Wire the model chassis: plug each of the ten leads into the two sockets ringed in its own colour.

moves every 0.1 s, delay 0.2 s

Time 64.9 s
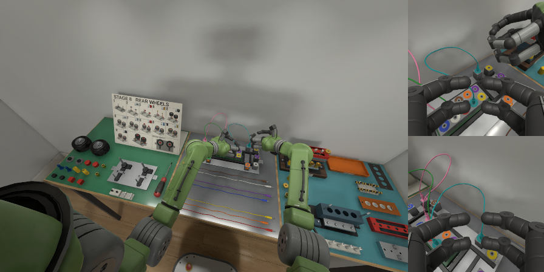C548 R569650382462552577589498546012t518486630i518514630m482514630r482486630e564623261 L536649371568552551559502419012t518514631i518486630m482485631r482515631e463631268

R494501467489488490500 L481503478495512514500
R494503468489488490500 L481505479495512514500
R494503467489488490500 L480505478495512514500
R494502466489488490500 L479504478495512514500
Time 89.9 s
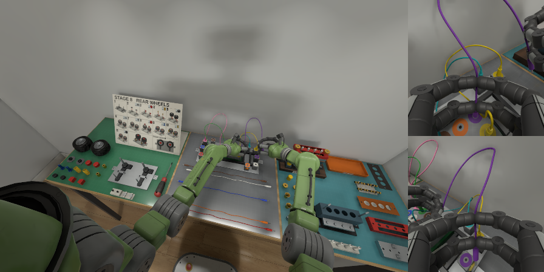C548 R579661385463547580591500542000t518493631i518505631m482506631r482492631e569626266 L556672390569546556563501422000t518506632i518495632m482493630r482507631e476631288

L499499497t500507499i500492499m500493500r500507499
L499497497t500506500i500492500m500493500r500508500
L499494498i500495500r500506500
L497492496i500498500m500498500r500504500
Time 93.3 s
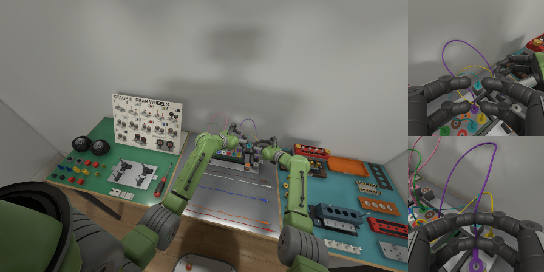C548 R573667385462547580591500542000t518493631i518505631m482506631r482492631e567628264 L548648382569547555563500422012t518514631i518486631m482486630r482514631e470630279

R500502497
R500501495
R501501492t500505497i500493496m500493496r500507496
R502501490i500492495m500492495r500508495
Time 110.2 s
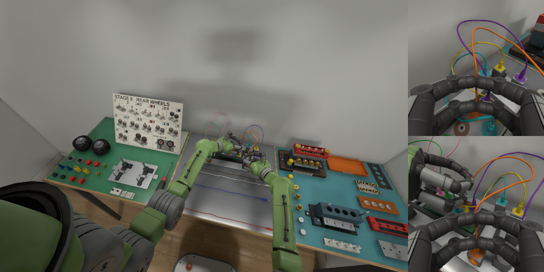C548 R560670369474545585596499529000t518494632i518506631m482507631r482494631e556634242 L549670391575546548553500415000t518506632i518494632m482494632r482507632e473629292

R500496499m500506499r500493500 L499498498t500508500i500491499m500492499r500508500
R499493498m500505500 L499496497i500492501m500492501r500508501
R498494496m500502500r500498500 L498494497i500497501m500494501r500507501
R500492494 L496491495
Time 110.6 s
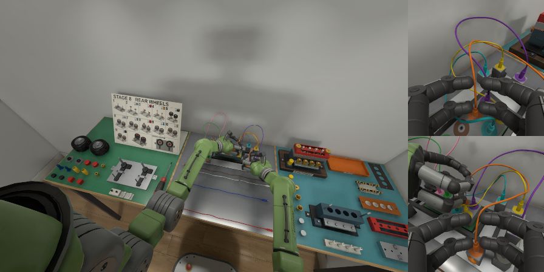C548 R560670367474547584596500529011t518486630i518513630m482514630r482486630e555634239 L549670389575547547553500415011t518514631i518487630m482487630r482512630e472629289

R501488493 L494488495r500504501
R502486493 L493486495t500499500m500501500r500501501
R502489494e499502496 L494488496m500502500r500498500e498498498
R501494496e500502499 L497493498m500503500r500497500e499500499
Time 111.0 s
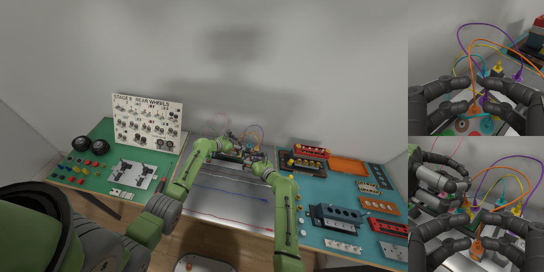C548 R560665365474547585596500529012t518486630i518514631m482514630r482486631e555633238 L547666388575546547553500415012t518515631i518486631m482483631r482517631e471629288

Re500501500 Le500500501
hold
hold
R501489495 L496491496
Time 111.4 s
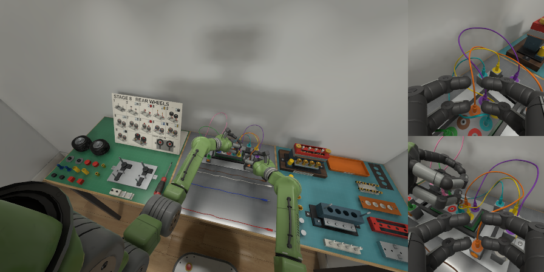C548 R561664364474547585596500529012t518486630i518514631m482514630r482486631e555633237 L546664388575546547553500415012t518514631i518486631m482486631r482515631e470628287

R502479490 L492482493
R501476489498497496500 L486473487
R500479489494493493500 L481469480500501501500
R500485493492490490500 L478473475500502504500
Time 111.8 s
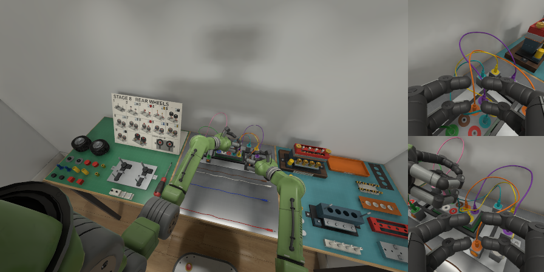C548 R561657361474548584595498531012t518486630i518514631m482514630r482486631e554632235 L543657385575546547553500415012t518514631i518486631m482486631r482514631e468628283

R499491496492489489500 L479481472500504507500
R499495498491489488500 L482489474499506510500
R499496497491489488500 L484496476499508513500
R498496497491489488500 L486500478499508514500
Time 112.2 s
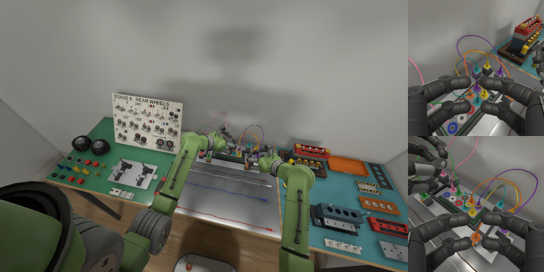C548 R561653359471562572588488546012t518486630i518514631m482514630r482486631e556628241 L534648374572554543549505413012t518514631i518486631m482486631r482514631e464627275

R498495496491489489500 L487501479499508514500
R498496495491489489500 L486501480499508514500
R499496495491489488500 L484503481499508514500
R499496495491489488500 L483504482499508514500
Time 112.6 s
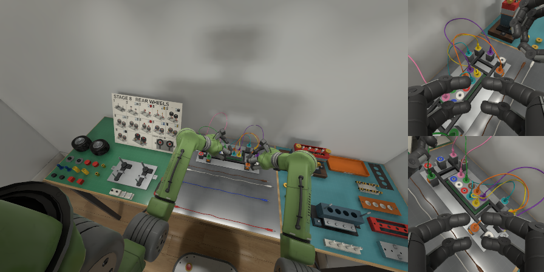C548 R561652357472576559576481562012t518486630i518514631m482514630r482486631e558624248 L528649365564568535537513408012t518514631i518486631m482486631r482514631e463624272

R499497495491489488500 L482505484498508514500
R499498494491489488500 L481505487498508514500
R499498494492489488500 L480506491499508514500
R499499493491489489500 L478507494499508514500
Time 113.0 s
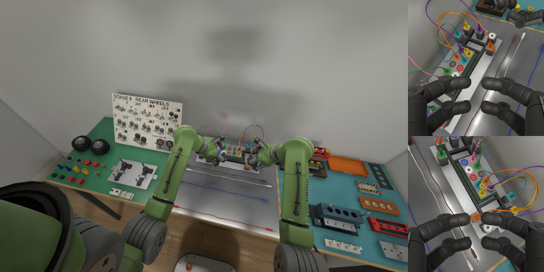C548 R561651355478587543561477576012t518486630i518514631m482514630r482486631e558620255 L520651359553581527523517404012t518514631i518486631m482486631r482514631e463622271

R499499493491489489500 L478507497499508513500
R500500493491489488500 L478508500499508513500
R500502493491489488500 L478510502499508514500
R500503493491489488500 L480512503499508514500
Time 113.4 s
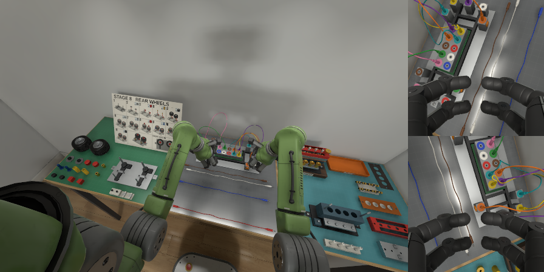C548 R561652351488595529543479588012t518486630i518514631m482514630r482486631e557616261 L510655357539590520507519402012t518514631i518486631m482486631r482514631e463620274

R502505492492489489500 L481514503499507514500
R506514488493491491500 L483516502500507514500
R511525485495494493500 L485519501500508514500
R516536485 L486523501500507513500
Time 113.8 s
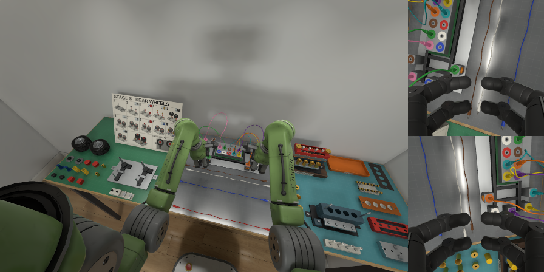C548 R563655347501599516526485595012t518486630i518514631m482514630r482486631e556615263 L501662358521596516492518402012t518514631i518486631m482486631r482514631e465619277

R520542487 L486528501499507512500
R520545490500500500500 L487533501500505510500
R518542493 L488534502500503506500
R514531495 L491528501500502503500
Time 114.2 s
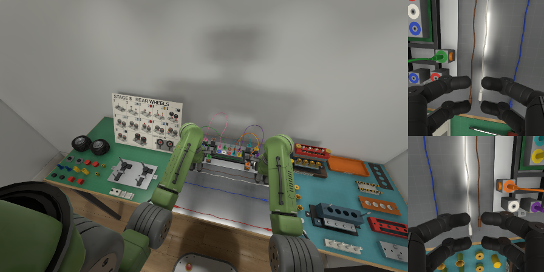C548 R570673342503599513523486596012t518486630i518514631m482514630r482486631e557622259 L494674360505599514479514403012t518514631i518486631m482486631r482514631e466622279

R508519497 L494517500
R503509498 L497508499
hold
hold
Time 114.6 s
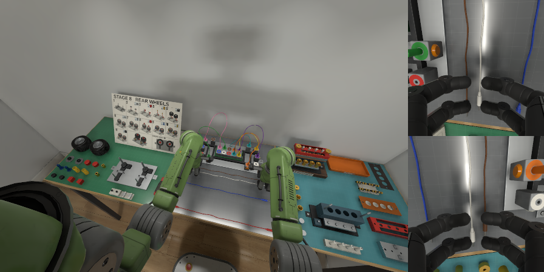C548 R575683341503599514523486596012t518486630i518514631m482514630r482486631e558626257 L492683360503599513477513404012t518514631i518486631m482486631r482514631e465625278

hold
hold
hold
R500510498500498500500 L500510499
R500520497500497500500 L500520498
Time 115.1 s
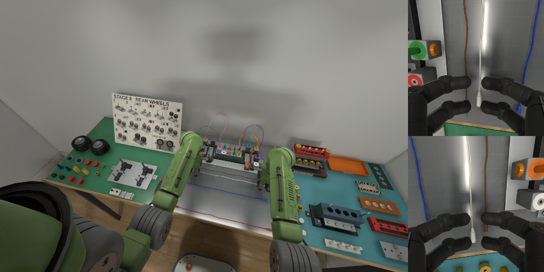C548 R575683341503599514523486596012t518486630i518514631m482514630r482486631e558626257 L492683360503599513477514404012t518514631i518486631m482486631r482514631e465625278

R500521498 L500521498
R500516499500499500500 L500516499
R500512499 L500512499
R500508499 L499509499
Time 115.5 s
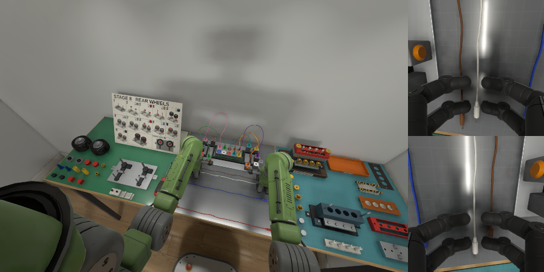C548 R575691341503599513520487597012t518486630i518514631m482514630r482486631e558628256 L492691360503599513477514404012t518514631i518486631m482486631r482514631e465627278

R499505498
hold
R500502498500500500500 L500501499
R500502499m500501502 Lt501501500
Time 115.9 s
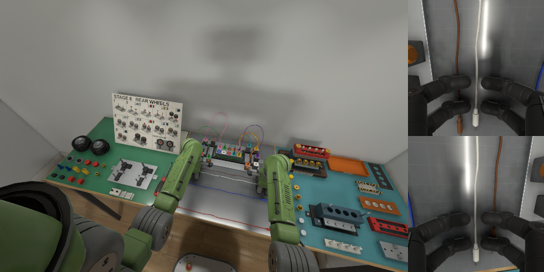C548 R575693341503599514520486597012t518486630i518514631m482513629r482487630e558629257 L492693360503599514477514404011t518513630i518486631m482486631r482514630e465628279

Rt501500501r500499501
Rt500505501i500495500m500496501r500504501 Lt500496501i500505500m500505500r500495501
hold
R500503499i500495500m500496501r500505500 Li500505500m500505500
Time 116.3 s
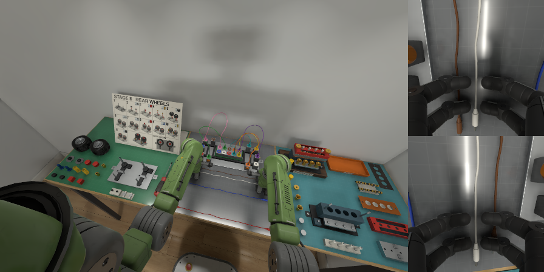C548 R575693341503599514520485597010t519487630i518513631m482512630r482487630e558629257 L492693360503599513477514404010t519513630i518487631m482487631r482513630e465628279

Rt500504500i500495500m500496501r500505500 Lt500496500i500505500m500505500r500495500
Ri500495500m500496501r500505500 Li500505500m500505500r500495500
Rt500503501i500495500m500496501 Lt500496500i500505500m500505500r500495500
Rt500504500i500495500m500495500r500502500 Lt500496500i500506500m500506500r500495500
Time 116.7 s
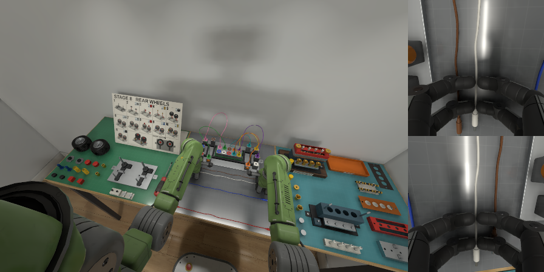C548 R575693341503599514520485597000t518493630i518508631m482507630r482492630e558629257 L492693360503599513477514404000t518508631i518492631m482492631r482508631e465628279

Rt500504500i500494500m500499500r500500499 Lt500495499i500506499m500506499r500494499
Rt500505499m500500499r500500499 Lt500499499i500503498m500503498r500497499
Rt500503497i500494496m500495497r500505497 Lt500494495i500510493m500510493r500491494
Rt500504496i500492494m500493496r500508496 Lt500490493i500515489m500515489r500485490
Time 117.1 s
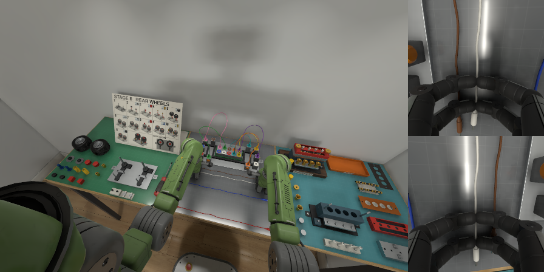C548 R575693342503599514520485597000t518494632i518506633m482507631r482492631e558629257 L492693360503599514477514404000t518507632i518494633m482493633r482507632e465628279

Rr500507497 Lt500488492i500518487m500519487r500482488
R500497499i500493495 L500495500t500488492
R500487499 L500485501t500490494i500515490m500515491r500485491
R500474503501501502500 L502470504501499498500t500490493i500516489m500516490r500484490
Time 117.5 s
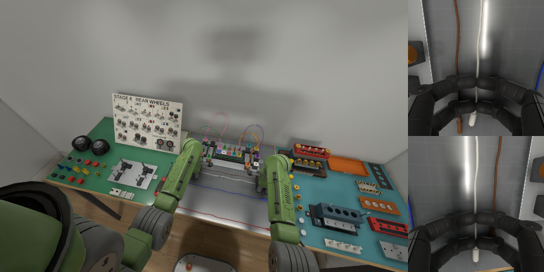C548 R575692341503599514520486597000t518494631i518506632m482506631r482492631e558629257 L492692360503599513477514404000t518506631i518494632m482494632r482506632e465628279

R500464505503504505500e503494504 L503457507501496496500t500493495i500512493m500512493r500489493
R500462506505507508500t500505497i500492495r500507496 L504454509501494492500t500494496i500510494m500510494r500490494
R500468506506508510500 L505461510502491488500t500493495i500512493m500512493r500488493
R500475506507509512500 L505468510502489486500t500495497i500509495m500509495r500491495
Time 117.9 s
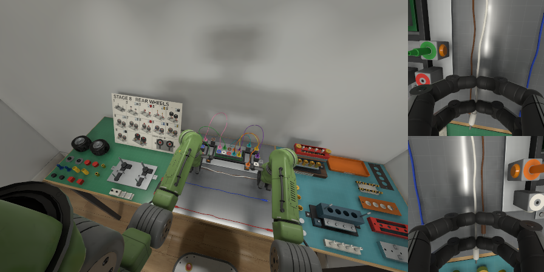C548 R575679343497598518526483595000t518494631i518506632m482506631r482493631e559626257 L493677363509598515483516403000t518507632i518494632m482494632r482507632e465623280

R500478507507509512500t500506497i500491495m500492496r500508496 L505472510502489486500r500492495
R500479508507510512500i500491494m500491495r500509495 L506474511503489486500r500491495
R500480508507510512500 L508476513503489486500t500494496i500510494m500510494r500490494
R499480509507509512500 L510478514503489485500
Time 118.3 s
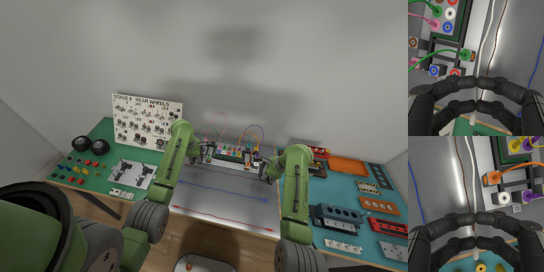C548 R575669347484594530543480588000t518494631i518506632m482506631r482493631e561624256 L496664368526594522503522402000t518507632i518494632m482494632r482507632e463620281

R499480510508509512500 L511480515503489485500
R499482511508510512500 L512482516503489485500
R499483512508510512500 L514485517503489486500
R499484513507509512500 L515487516503489486500t500493495i500511493m500511493r500489493
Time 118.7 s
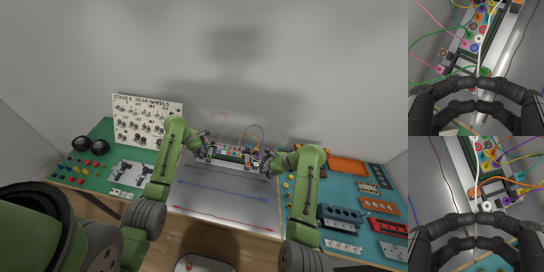C548 R574661352472586543559479578000t518494631i518506632m482506631r482493631e562623255 L502655375542586531524522406000t518507632i518494632m482494632r482507632e462619282

R498486514507509512500 L517488514503488485500
R497487515508509511500 L518490512503488485500t500492495i500513492m500513492r500487492
R497488515508510511500 L519491510503489485500t500491494i500514491m500514491r500486491
R497489515508510512500 L520493508503489485500t500490493i500516489m500516489r500484489
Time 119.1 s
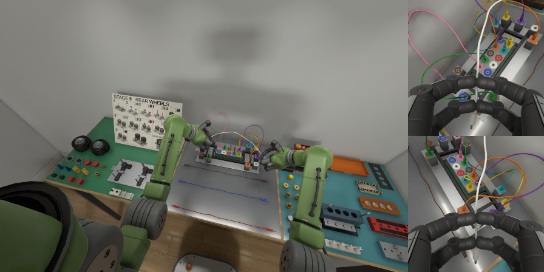C548 R573654359465575556572483567000t518494631i518506632m482506631r482493631e563623255 L509650383552574542545518412000t518507632i518494632m482494632r482507632e462620282

R497490515508509512500 L522495506503489486500t500489492i500517488m500517488r500483488
R496490516508509512500t500507496i500489493m500490494r500510494 L523497505503489486500
R496491516508510512500t500506496i500491494m500492495r500509495 L524499503503489485500t500491494i500514491m500514491r500486491
R495498514507510511500i500489493m500490494r500510494 L527504502503489486500
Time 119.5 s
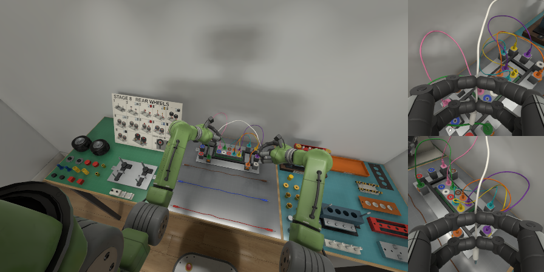C548 R572649367462561569583491555000t518494631i518506632m482506631r482493631e563625254 L519647387559560554562510422000t518506631i518494632m482494632r482507632e463624279

R494509512507509511500t500508495i500488492m500489493r500512493 L534512501503490488500
R495523508506507508500t500509494i500486491m500487492r500513492 L533524501503494492500t500494496i500511494m500510494r500490494
R498535503504504504500i500485490m500486491r500514491 L526535501502497496500t500495497i500508495m500508495r500492495
R499536501t500510492i500483488m500484489r500516489 L517536501
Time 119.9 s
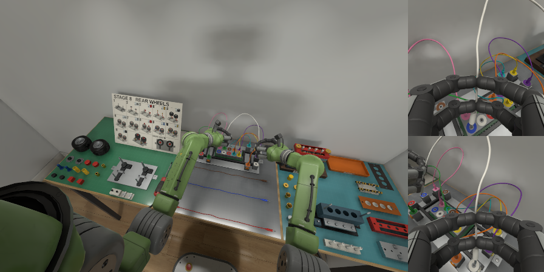C548 R570653373463548579590499543000t518494631i518506632m482506631r482493631e562628253 L533652388560548564573501431000t518507632i518494632m482494632r482507632e466628277

R500526500t500507495i500488492m500489493r500511493 L508527500500500500500t500494496i500509494m500509494r500491494
R499513499500500500500t500504497i500492495m500493496r500507496 L502516499i500510494m500510494r500490494
R499505498 Lt500493495i500511493m500511493r500489493
Lt500494496i500510494m500510494r500490494
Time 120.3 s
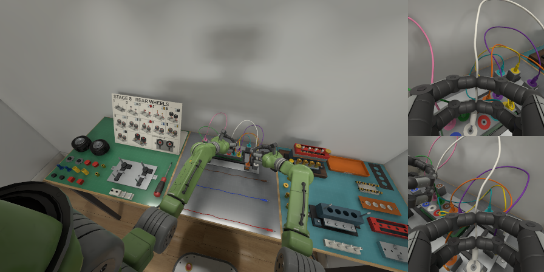C548 R569665373463547580591500542000t518494631i518506632m482506631r482493631e561631252 L537665388560547565573500432000t518507632i518494632m482494632r482507632e468630277

Rt500505497
Ri500491494m500492495r500508495
Rt500506496 L500500500
hold
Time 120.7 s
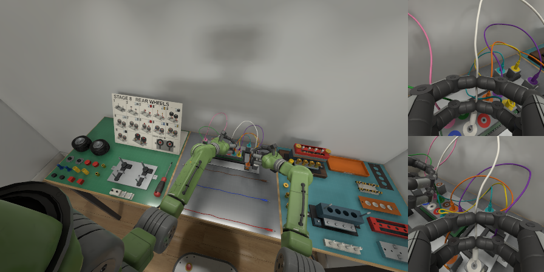C548 R570665373463547580591500542000t518494631i518506632m482506631r482493631e562631252 L538665389560547565573500432000t518507632i518494632m482494632r482507632e468630278

hold
hold
hold
R498502497 L499502500
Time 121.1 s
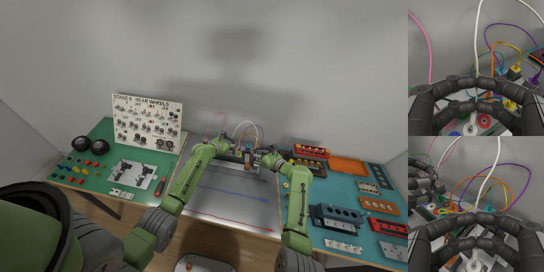C548 R570665373463547580591500542000t518494631i518506632m482506631r482493631e562631252 L538665389560547565573500432000t518507632i518494632m482494632r482507632e468630278

R498505496 L499506501
R498505497 L499507500
R499504499 L499505499
R500504499 L499503499
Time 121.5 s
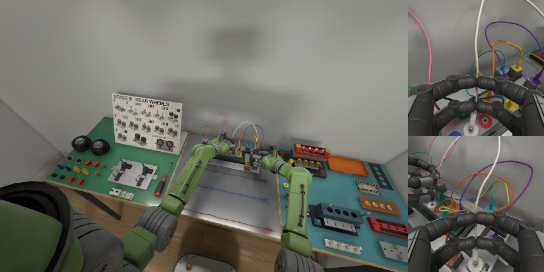C548 R569667372463547580591500542000t518494631i518506632m482506631r482493631e561632251 L537667389560547565573500432000t518507632i518494632m482494632r482507632e468630278

R500503498 L498502498
R501501495 L496501497
R501501492i500490494m500491495r500509495 L493501495t500495497i500509495m500509495r500492495
R501503491t500507495i500488492m500489493r500511493 L492502494
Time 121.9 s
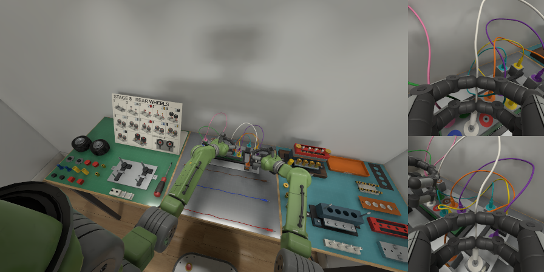C548 R569667372463547580591500542000t518494631i518506632m482506631r482493631e561632251 L537668389560547565573500432000t518507632i518494632m482494632r482507632e468631278

R502504491t500508494i500487491m500488492r500512492 L492503494
R501506493t500509494i500485490m500486491r500514491 L493506495
R500508495t500510493i500484489m500485490r500515490 L495508497r500491495
R500510497t500511492i500483488m500484489r500517489 L496512498t500494496i500510494m500510494r500490494
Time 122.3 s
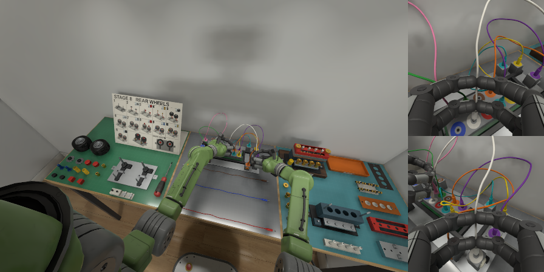C548 R570668370463547581591500542000t518494631i518506632m482506631r482493631e561633250 L534668388560547565573500432000t518507632i518494632m482494632r482507632e467631277

R500513497 L497516497t500493496r500489494
R499516496 L499516497t500493495i500511493m500511493r500488493
R499518496t500509494i500485490m500486492r500514492 L499520496t500492495i500512492m500512493
R499516497t500506496i500489493m500490495r500510495 L499520497t500492494i500513491m500513492r500487492
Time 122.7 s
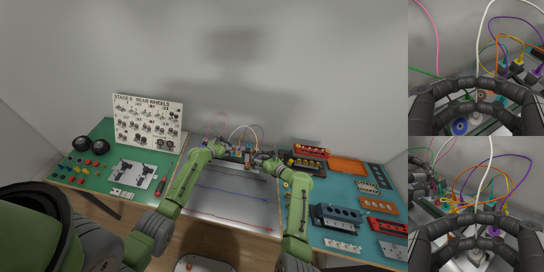C548 R571670370463546581591499542000t518494631i518506632m482506631r482493631e561633250 L534669388560546565573500432000t518507632i518494632m482494632r482507632e467632277

R499517497t500504498i500493496m500494497r500506497 L499520497t500491494i500514491m500514492r500486492
Rt500504497 Li500515490
Rt500505497i500492495m500492496r500507496 Lt500490493m500515491r500485491
Ri500491494r500508495 Li500516489m500516490r500484490
Rt500506496i500490494m500491495r500509495 Li500515490m500515491r500485491
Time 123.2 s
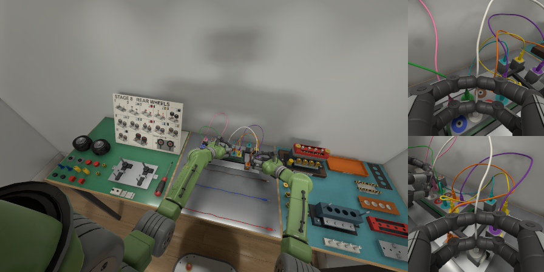C548 R571670370464546581591499541000t518494631i518506632m482507631r482492631e562633251 L534670388560546566573501432000t518506632i518494632m482494631r482507631e467633278

Ri500490493 L500515498t500492495i500513492m500513493r500488493
R499511497t500503497i500494495m500494497r500506497 L499510498t500496496i500508494m500508495r500492495
R499505497t500497499i500502498m500502499r500499499 L499505498t500502498i500499497m500499498r500501498
R499501497t500493500i500507499m500507500r500494500 L500501498t500507499i500493498m500493499r500507499
R499498497t500492500i500509499m500507500r500493500 L500498497t500507500i500491499m500492500r500507500
R499494499i500507500m500506500 L499496497m500492501r500507501
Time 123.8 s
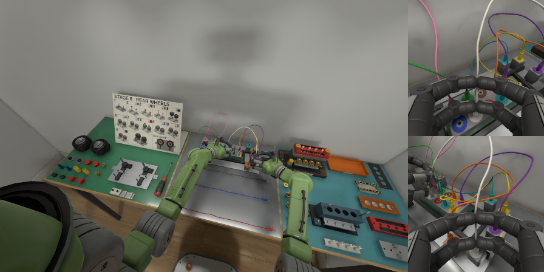C548 R571670369463547580591500542000t518493630i518507631m482508630r482492630e561633249 L533670387560547565573500432000t518508630i518494631m482493630r482508630e466632276

R499494497i500503500m500503500 L498493497i500497501m500496501r500503501
R500490494m500501500r500499500 L495488494m500499500
R503483492500499499500 L493479492
R504476490498497497500 L491467490500501500500
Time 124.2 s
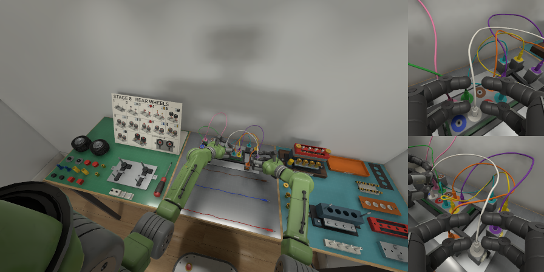C548 R570669367463547580591500542012t518486631i518514630m482514630r482486631e560633247 L533669386560547565573500432012t518514631i518486631m482485631r482514631e465632274

R503474490496496494500t500501500 L489458487500502502500
R501479493495494491500 L486462484499505507500
R500485495494492489500 L484472482498508511500
R499488497494492489500 L485484482498511513500
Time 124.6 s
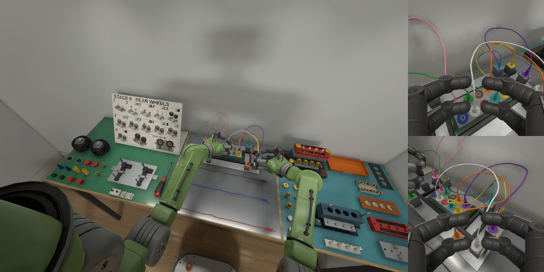C548 R572659364463552577589496546012t518486631i518514630m482514630r482486631e560629247 L528654381560549563572502430012t518514631i518486631m482485631r482514631e463628269

R499491496494492489500 L486493483498511514500
R500496494493492489500 L486499483498511514500
R500501492493492489500 L485501483498511514500
R498505491493492489500 L484503484497511514500
